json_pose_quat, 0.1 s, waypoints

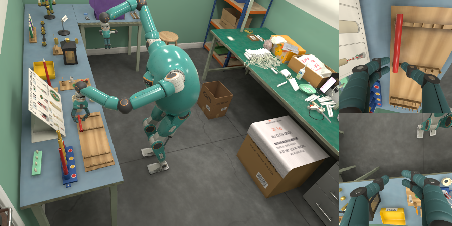R 359 -429 285, -8 -12 -99, 6 99 -12, 26, tips 0 -22 145, 12 21 146, -12 21 146. L 624 125 75, 12 15 -98, -99 -6 -13, 23, tips 0 21 145, 12 -19 147, -12 -19 146. Base. Camera 605 1335 1260, -33 -66 -67, -94 32 14
{"right": {"position": [0.359, -0.429, 0.285], "rotation": [0.039, -0.032, -0.997, 0.061], "gripper": 0.026, "thumb": [0.000, -0.022, 0.145], "index": [0.012, 0.021, 0.146], "middle": [-0.012, 0.021, 0.146]}, "left": {"position": [0.624, 0.125, 0.075], "rotation": [0.098, -0.728, 0.678, 0.007], "gripper": 0.023, "thumb": [0.000, 0.021, 0.145], "index": [0.012, -0.019, 0.147], "middle": [-0.012, -0.019, 0.146]}, "base": [0.000, 0.000, 0.000]}

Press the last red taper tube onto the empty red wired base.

{"right": {"position": [0.359, -0.429, 0.286], "rotation": [0.039, -0.030, -0.997, 0.060]}, "left": {"position": [0.625, 0.126, 0.073], "rotation": [0.099, -0.726, 0.680, 0.005], "thumb": [0.000, 0.020, 0.145], "middle": [-0.012, -0.020, 0.146]}}
